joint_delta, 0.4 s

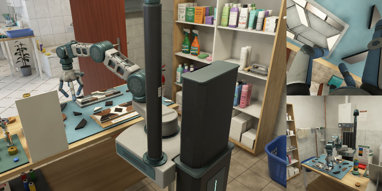R joints 14 -28 56 47 -2 78 -54, 725 88 922, -2 0 -100, 35 94 0, 43, tips 0 -32 157, 124 0 138, 0 30 157, -124 0 139. Torso joints 586. Base. Camera -563 653 1510, 68 -60 -42, -67 -74 -3

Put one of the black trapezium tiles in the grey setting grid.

R447482516506521468763498t500502500i501500500m500500500r499500499 B500500500
